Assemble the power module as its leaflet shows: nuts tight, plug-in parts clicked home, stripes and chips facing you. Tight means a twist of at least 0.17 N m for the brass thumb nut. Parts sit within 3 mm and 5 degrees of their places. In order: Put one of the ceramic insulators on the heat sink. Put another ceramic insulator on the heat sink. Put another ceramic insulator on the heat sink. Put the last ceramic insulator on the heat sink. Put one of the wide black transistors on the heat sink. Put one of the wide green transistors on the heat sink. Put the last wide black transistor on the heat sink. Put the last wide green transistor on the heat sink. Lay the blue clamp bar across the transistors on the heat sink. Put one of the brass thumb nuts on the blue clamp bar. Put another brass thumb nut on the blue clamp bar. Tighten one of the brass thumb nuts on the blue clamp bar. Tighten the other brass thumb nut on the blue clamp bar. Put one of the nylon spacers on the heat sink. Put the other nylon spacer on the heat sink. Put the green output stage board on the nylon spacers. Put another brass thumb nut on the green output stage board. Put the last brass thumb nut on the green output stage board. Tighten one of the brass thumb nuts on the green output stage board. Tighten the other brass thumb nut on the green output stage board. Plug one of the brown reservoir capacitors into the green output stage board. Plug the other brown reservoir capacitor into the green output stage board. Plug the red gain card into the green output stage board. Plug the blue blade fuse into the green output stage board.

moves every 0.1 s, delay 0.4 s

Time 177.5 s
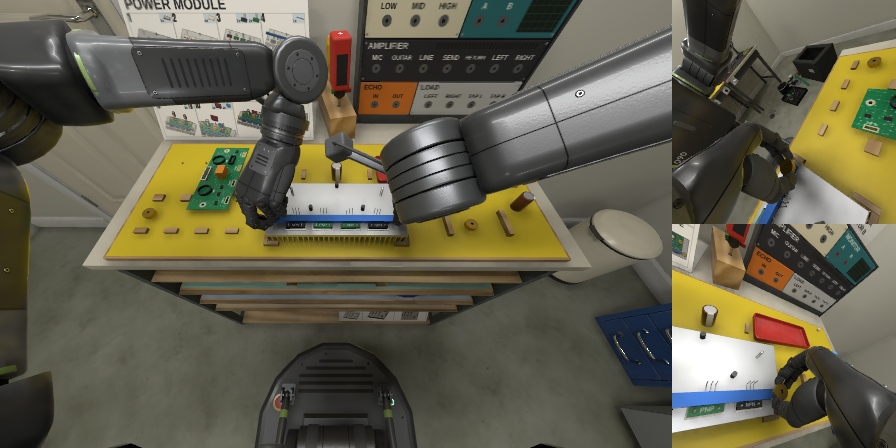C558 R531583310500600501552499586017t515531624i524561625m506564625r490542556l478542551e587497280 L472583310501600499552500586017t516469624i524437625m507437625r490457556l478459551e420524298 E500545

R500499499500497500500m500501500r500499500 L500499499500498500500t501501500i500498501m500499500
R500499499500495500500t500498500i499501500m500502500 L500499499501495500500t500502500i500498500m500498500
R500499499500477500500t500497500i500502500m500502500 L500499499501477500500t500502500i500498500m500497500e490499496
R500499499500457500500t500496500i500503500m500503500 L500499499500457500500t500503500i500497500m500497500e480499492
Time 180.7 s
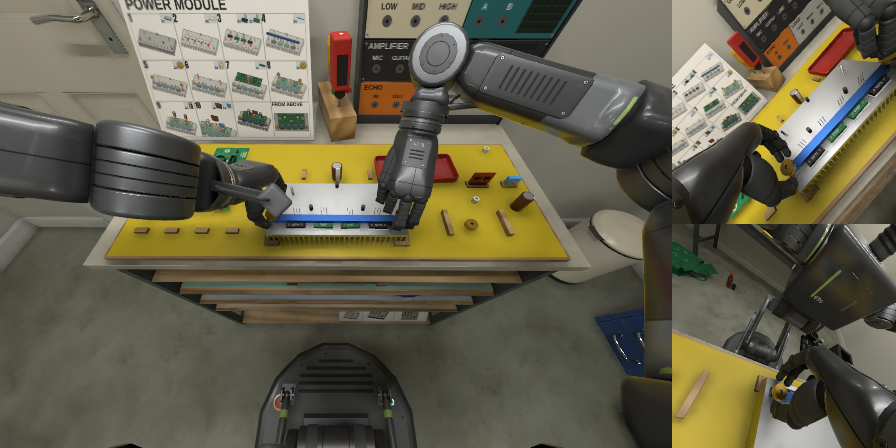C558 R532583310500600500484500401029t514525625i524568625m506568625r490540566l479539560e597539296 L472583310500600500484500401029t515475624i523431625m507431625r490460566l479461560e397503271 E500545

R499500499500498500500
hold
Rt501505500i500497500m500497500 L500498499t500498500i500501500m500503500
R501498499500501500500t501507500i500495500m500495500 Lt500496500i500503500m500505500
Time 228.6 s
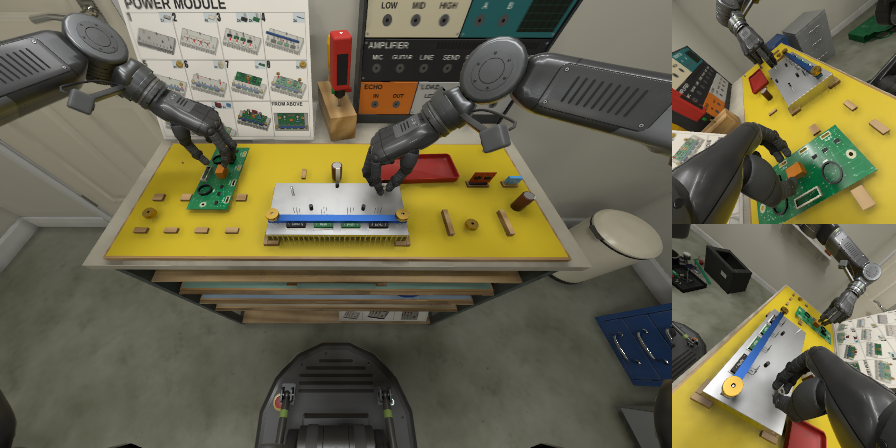C558 R525584327498600497400498500003t515536624i525553626m506555625r490543556l478542551e611533284 L434586348500600496400500501029t515475624i523431625m506431625r490460566l478461560e388533280 E500545

hold
Rt502508497i498496498m500496498
Rt501503499i499499499m500499499
Rt500499500i500501500m500501500
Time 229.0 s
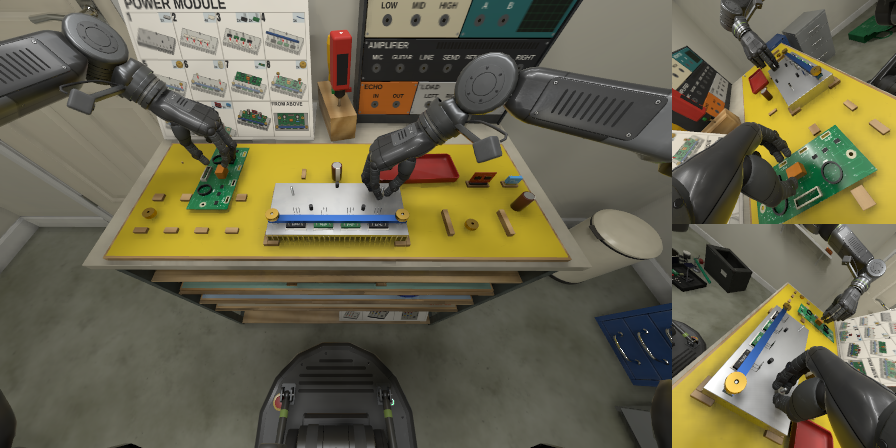C558 R525587327498600497400498500003t515536624i525553626m506556625r490543556l478542551e612535284 L434586348500600496400500501029t515475624i523431625m506431625r490460566l478461560e388533280 E500545

Rt500498500m500501500
Rt500498500i500501500m500502500
Rt500497500i500502500m500503500
Rt500494500i500507499m500506500r500499501l500499501
Rt500489500i501514499m500510500r500499502
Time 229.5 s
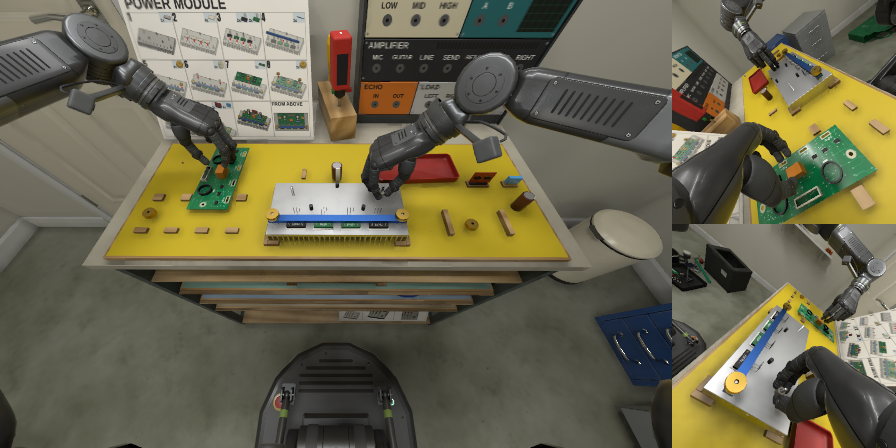C558 R525587327498600497400498500005t516536624i524555626m507556625r490543556l478542551e612535284 L434586348500600496400500501029t515475624i523431625m506431625r490460566l478461560e389533280 E500545

Rt500488501i499511500m500508500r500498506l501498505
Rt500489500i499505500m500504500r500499504l501499503
Rt499492500l501499506
Rt499495500i500499500m500499500r500498503
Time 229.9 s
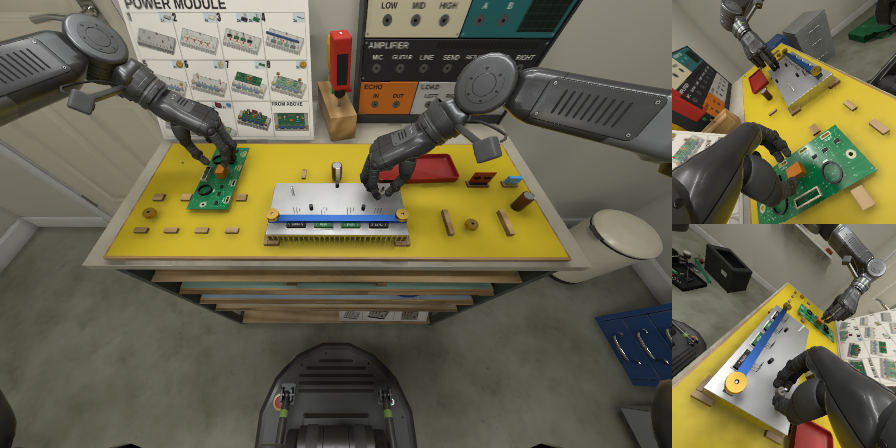C558 R525587327498600497400498500010t515534624i525557625m507560625r490543556l478542551e612535284 L434586348500600496400500501029t515475624i523431625m506431625r490460566l478461560e388533280 E500545

R501499499t499497501r500498503l500499504
Rt500503501r500500505
R501498499t500504501r500501503
R500493499t500505500e498493500
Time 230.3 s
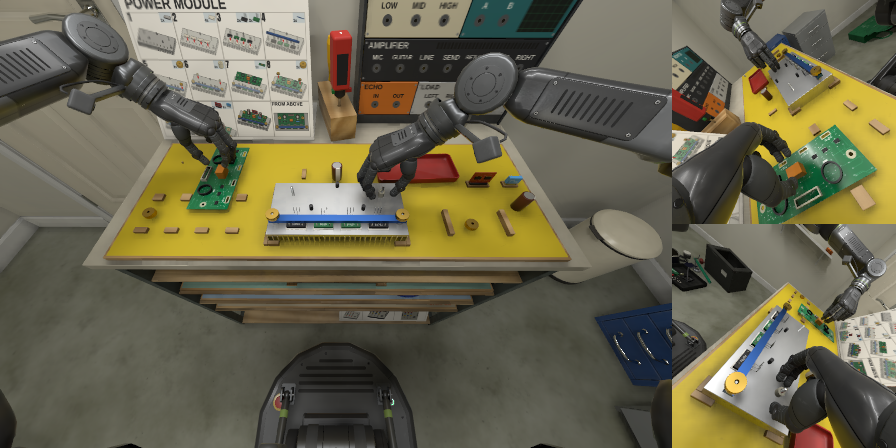C558 R525587327498600497400498500030t515522624i524567625m507567625r490541561l479540555e612535284 L434586348500600496400500501029t515475624i523431625m506431625r490460566l478461560e389533280 E500545

R500486499i500499500m500499500e499492499
R501473500500501500500t500507498i499496499m500497499r500500498l501500499e499489498
R505464502500503500500t501510498i499494499m500495499r500500497l501501497e500486496
R514458508500509500500t500501500i500501500m499500500r500500501l501500500
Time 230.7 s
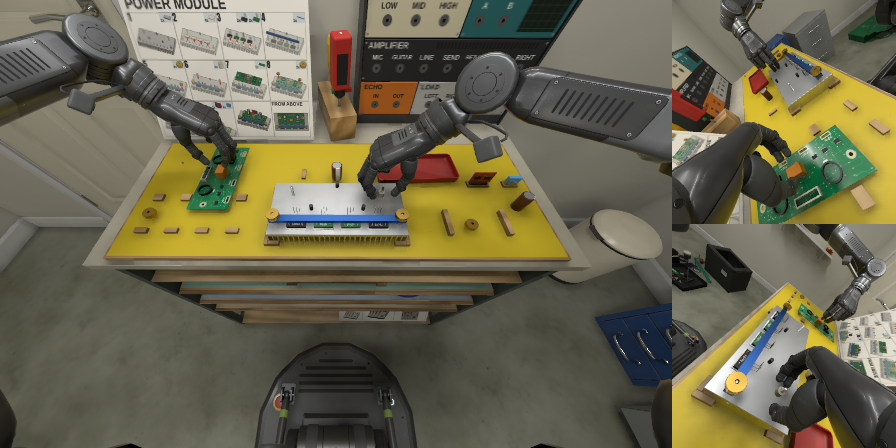C558 R525587327498600497400498500029t515523625i524567625m507566625r490540566l478539559e612535284 L434586348500600496400500501029t515475624i523431625m506431625r490460566l478461560e388533280 E500545

R525460513500515499500t500497501m500503501r500500502
R536471519500521499500l500500502
R543482524500525499500
R546493526500527499500e515495480
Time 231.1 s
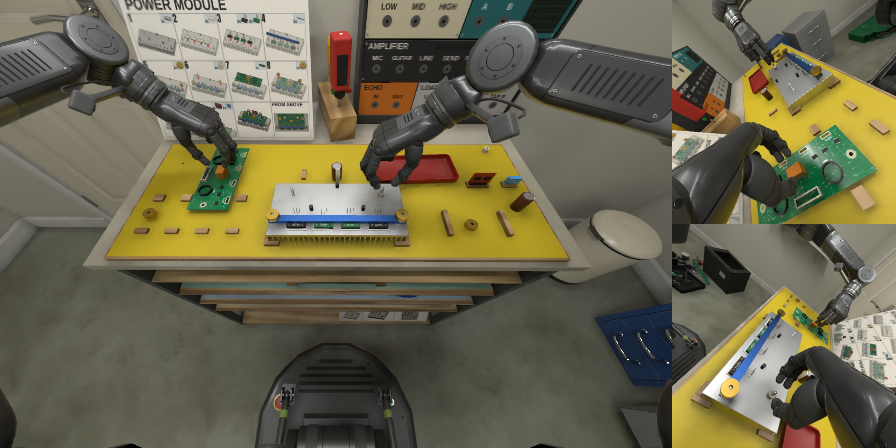C558 R526578327498600497400498502018t515531623i523563624m507564624r490540564l479539558e612531283 L434586348500600496400500501029t515475624i523431625m506431625r490460566l478461560e389533280 E500545

R546496527501528499500
R546498526501528498500
R546499526501528498500
R546499526501528499500e505498492
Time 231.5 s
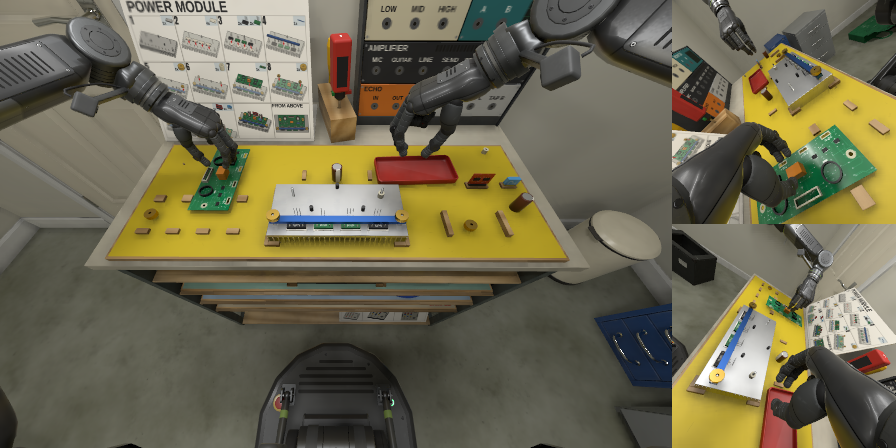C558 R537567334498600497403499525023t515528624i524566625m506566625r490540566l479539559e617527276 L434587348500600496400500501029t515475624i523431625m506431625r490460566l478461560e389533281 E500545

R546499526501528499500e503495493
R546499527501528499500
R546499526501528499500
R546502526500528499500
